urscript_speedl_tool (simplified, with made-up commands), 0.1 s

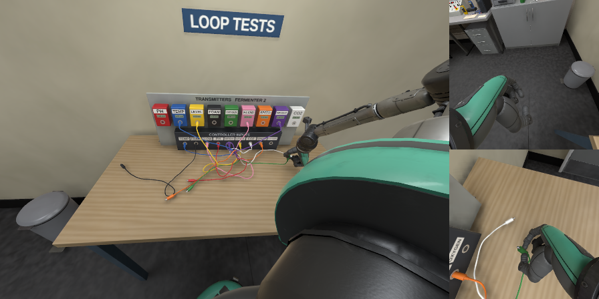R 332 492 532, -45 80 41, 87 50 -3, 1, tips 15 35 106, 21 56 108, 6 46 63, -10 43 56, -22 42 51. L -569 382 -61, -4 89 45, 89 -18 43, 10, tips 18 -29 106, 18 -65 108, 6 -44 74, -10 -41 66, -22 -39 60. Base. Head -41 37. Camera 558, 3 64 76, 100 -5 0

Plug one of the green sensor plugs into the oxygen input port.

right: speedl(in_tool([0.094, -0.046, 0.127, 0.00, 0.00, 0.00]), a=5)
right: rq_move(254)
right: set_thumb([0.004, 0.016, -0.011])
right: set_index([0.004, -0.015, -0.015])
right: set_middle([0.000, 0.000, 0.000])
right: set_ring([0.000, 0.000, 0.000])
right: set_little([0.000, 0.000, 0.000])
left: speedl(in_tool([0.000, 0.000, 0.000, 0.00, 0.00, 0.00]), a=5)
left: rq_move(228)
left: set_thumb([0.000, 0.000, 0.000])
left: set_index([0.000, 0.000, 0.000])
left: set_middle([0.000, 0.000, 0.000])
left: set_ring([0.000, 0.000, 0.000])
left: set_little([0.000, 0.000, 0.000])
set_base([0.000, 0.000, 0.00])
set_head([0.00, 0.00])
